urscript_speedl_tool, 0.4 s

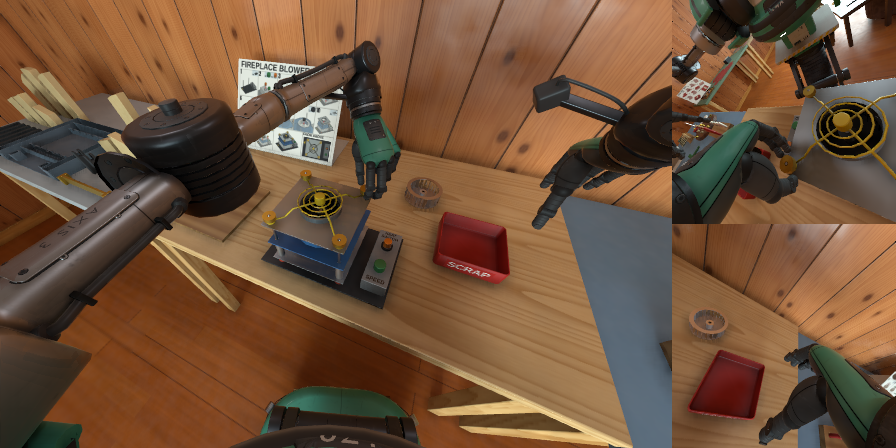R 348 261 275, 0 100 0, 63 0 78, 96, tips 15 -12 123, 21 106 124, 4 106 125, -13 107 122, -28 104 102. L 61 314 379, 1 100 1, -34 -1 94, 33, tips 15 -23 124, 24 -71 125, 7 -71 125, -10 -40 66, -21 -38 59. Base. Head 4 41. Camera 481, -1 75 66, 100 1 0

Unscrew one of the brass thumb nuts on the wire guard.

speedl(in_tool([0.000, 0.000, 0.000, 0.00, 0.00, 0.00]), a=5) # right
rq_move(0) # right
set_thumb([0.000, 0.000, 0.000]) # right
set_index([0.000, 0.000, 0.000]) # right
set_middle([0.000, 0.000, 0.000]) # right
set_ring([0.000, 0.000, 0.000]) # right
set_little([0.000, 0.000, 0.000]) # right
speedl(in_tool([-0.002, 0.000, -0.001, 0.01, -0.01, -0.02]), a=5) # left
rq_move(190) # left
set_thumb([0.000, -0.010, 0.000]) # left
set_index([0.000, 0.008, 0.000]) # left
set_middle([0.000, 0.012, 0.000]) # left
set_ring([0.000, 0.000, 0.000]) # left
set_little([0.000, 0.000, 0.000]) # left
set_base([0.000, 0.000, 0.000])
set_head([0.00, 0.00])
